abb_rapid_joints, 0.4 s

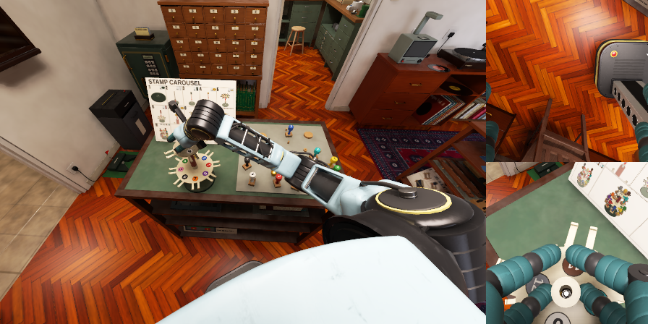R joints 43 18 -43 111 25 -87 120, 556 -20 239, 65 29 -71, 41 -91 0, 2, tips 19 -12 129, 19 7 128, -19 16 131, -19 -18 131. L joints 37 130 -21 113 -53 97 -85, 292 450 398, 0 0 -100, 0 -100 0, 112, tips 19 66 131, 19 -66 131, -19 -66 131, -19 66 131. Torso joints 749. Base. Head -26 52. Camera 120 -31 621, 55 -27 -79, -44 -90 0
T_ROB_R: MoveAbsJ [42.8,17.9,-43.0,111.4,24.8,-86.6,119.7], vmax, fine, tool0;
T_ROB_R: g_MoveTo 2.4;
T_ROB_R: Set_thumb [18.7,-11.8,128.9];
T_ROB_R: Set_index [18.6,6.8,127.6];
T_ROB_R: Set_middle [-18.6,16.1,130.8];
T_ROB_R: Set_ring [-18.6,-18.0,131.0];
T_ROB_L: MoveAbsJ [37.3,129.7,-21.0,113.1,-52.7,97.0,-84.9], vmax, fine, tool0;
T_ROB_L: g_MoveTo 111.7;
T_ROB_L: Set_thumb [18.6,66.1,131.0];
T_ROB_L: Set_index [18.6,-66.1,131.0];
T_ROB_L: Set_middle [-18.6,-66.1,131.0];
T_ROB_L: Set_ring [-18.6,66.1,131.0];
Set_torso [748.9];
Set_base [0.0,0.0,0.0];
Set_head [-25.9,52.5];

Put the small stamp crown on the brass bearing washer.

T_ROB_R: MoveAbsJ [40.5,18.6,-43.7,111.0,23.4,-83.9,119.6], vmax, fine, tool0;
T_ROB_R: g_MoveTo 2.1;
T_ROB_R: Set_thumb [18.7,-11.7,128.8];
T_ROB_R: Set_index [18.6,6.4,126.9];
T_ROB_R: Set_middle [-18.6,5.9,127.3];
T_ROB_R: Set_ring [-18.6,-7.4,127.1];
